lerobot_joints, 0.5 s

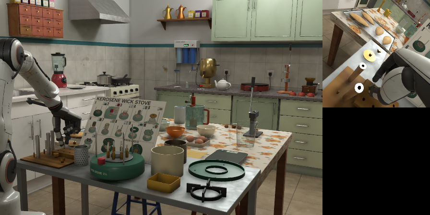R joints -5 15 102 -36 35 34, 707 22 66, 1 1 -100, 95 -31 1, 4, tips 22 48 176, 23 85 178, 9 62 105, -14 57 94, -30 55 84. Torso joints 359. Base. Camera -844 -562 483, 99 8 -15, 8 -100 1
{"j1.pos": -4.7, "j2.pos": 15.0, "j3.pos": 102.4, "j4.pos": -36.2, "j5.pos": 34.9, "j6.pos": 34.0, "grip.pos": 3, "thumb_x.pos": 21.9, "thumb_y.pos": 48.3, "thumb_z.pos": 176.2, "index_x.pos": 22.7, "index_y.pos": 85.3, "index_z.pos": 178.3, "middle_x.pos": 9.2, "middle_y.pos": 61.7, "middle_z.pos": 105.1, "ring_x.pos": -13.9, "ring_y.pos": 57.1, "ring_z.pos": 93.5, "little_x.pos": -29.9, "little_y.pos": 55.4, "little_z.pos": 84.5, "t1.pos": 359.0, "forward.pos": 0.0, "left.pos": 0.0, "turn_left.pos": 0.0}

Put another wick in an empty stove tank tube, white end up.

{"j1.pos": -4.5, "j2.pos": 15.0, "j3.pos": 102.7, "j4.pos": -36.1, "j5.pos": 34.6, "j6.pos": 34.0, "grip.pos": 0, "thumb_x.pos": 20.9, "thumb_y.pos": 54.5, "thumb_z.pos": 176.8, "index_x.pos": 22.6, "index_y.pos": 77.0, "index_z.pos": 178.5, "middle_x.pos": 9.2, "middle_y.pos": 61.4, "middle_z.pos": 105.0, "ring_x.pos": -14.0, "ring_y.pos": 57.2, "ring_z.pos": 93.5, "little_x.pos": -29.5, "little_y.pos": 55.3, "little_z.pos": 84.5, "t1.pos": 359.0, "forward.pos": 0.0, "left.pos": 0.0, "turn_left.pos": 0.0}
